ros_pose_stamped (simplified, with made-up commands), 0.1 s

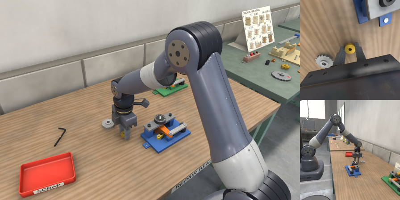R 547 54 14, 0 0 -100, -100 1 0, 29. Base. Camera 14 365 641, 63 -51 -59, -60 -80 5
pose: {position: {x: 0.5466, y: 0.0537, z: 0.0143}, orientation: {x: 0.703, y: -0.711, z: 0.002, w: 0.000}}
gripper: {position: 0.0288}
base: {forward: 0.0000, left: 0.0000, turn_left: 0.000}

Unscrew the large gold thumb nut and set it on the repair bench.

pose: {position: {x: 0.5469, y: 0.0533, z: 0.0127}, orientation: {x: 0.703, y: -0.711, z: 0.002, w: 0.000}}
gripper: {position: 0.0418}
base: {forward: 0.0000, left: -0.0001, turn_left: 0.000}
